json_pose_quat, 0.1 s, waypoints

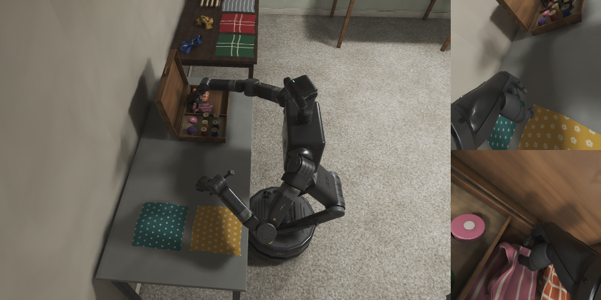R 642 -489 830, -5 1 -100, 100 -5 -5, 11, tips 15 28 124, 15 66 126, 6 44 74, -10 40 65, -22 39 60. L 459 236 953, 0 0 -100, -71 71 0, 23, tips 15 -20 124, 15 -73 125, 6 -44 74, -9 -40 66, -21 -39 60. Base. Camera 286 1060 2336, 6 -62 -78, -100 -7 -2
{"right": {"position": [0.642, -0.489, 0.830], "rotation": [0.021, -0.725, -0.688, 0.016], "gripper": 0.011, "thumb": [0.015, 0.028, 0.124], "index": [0.015, 0.066, 0.126], "middle": [0.006, 0.044, 0.074], "ring": [-0.010, 0.040, 0.065], "little": [-0.022, 0.039, 0.060]}, "left": {"position": [0.459, 0.236, 0.953], "rotation": [0.000, 0.384, -0.923, -0.001], "gripper": 0.023, "thumb": [0.015, -0.020, 0.124], "index": [0.015, -0.073, 0.125], "middle": [0.006, -0.044, 0.074], "ring": [-0.009, -0.040, 0.066], "little": [-0.021, -0.039, 0.060]}, "base": [0.000, 0.000, 0.000]}

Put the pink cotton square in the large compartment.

{"right": {"position": [0.642, -0.489, 0.833], "index": [0.015, 0.065, 0.126], "ring": [-0.010, 0.040, 0.066], "little": [-0.021, 0.039, 0.060]}, "left": {"position": [0.459, 0.235, 0.953], "rotation": [0.001, 0.387, -0.922, 0.000], "gripper": 0.022, "index": [0.016, -0.073, 0.125], "ring": [-0.010, -0.040, 0.066]}}
